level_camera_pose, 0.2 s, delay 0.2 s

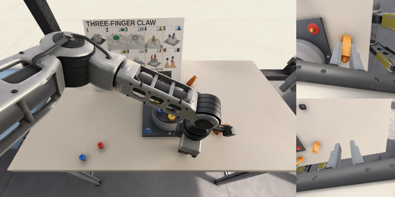R 436 304 284, 0 100 -1, 100 0 1, 22. L 121 451 157, 0 100 0, -34 0 -94, 17. Base. Head 0 52. Camera 496, 0 78 62, 100 0 0
R609576321500600499600500501022 L530613289500600500466500406017 B500500500 E500500

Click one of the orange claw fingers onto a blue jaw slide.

L530605289500600500465500406000
